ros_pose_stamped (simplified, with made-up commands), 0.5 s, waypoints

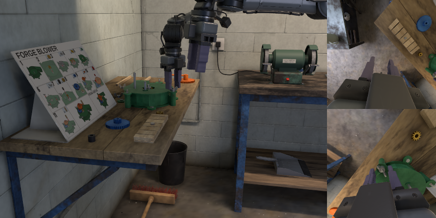R 198 -134 934, 0 0 -100, 93 37 0, 38. L 260 242 1072, 12 1 -99, 9 -100 0, 39. Base. Camera 621 1071 1217, -29 -91 -29, -95 30 0
right_pose: {position: {x: 0.1977, y: -0.1342, z: 0.9339}, orientation: {x: -0.562, y: -0.827, z: 0.001, w: 0.000}}
right_gripper: {position: 0.0377}
left_pose: {position: {x: 0.2600, y: 0.2416, z: 1.0716}, orientation: {x: -0.997, y: -0.043, z: -0.061, w: 0.003}}
left_gripper: {position: 0.0391}
base: {forward: 0.0000, left: 0.0000, turn_left: 0.000}

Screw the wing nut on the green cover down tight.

right_pose: {position: {x: 0.1983, y: -0.1330, z: 0.9338}, orientation: {x: -0.562, y: -0.827, z: 0.001, w: 0.001}}
right_gripper: {position: 0.0117}
left_pose: {position: {x: 0.2603, y: 0.2423, z: 1.0717}, orientation: {x: -0.997, y: -0.043, z: -0.061, w: 0.003}}
base: {forward: 0.0001, left: 0.0006, turn_left: 0.000}
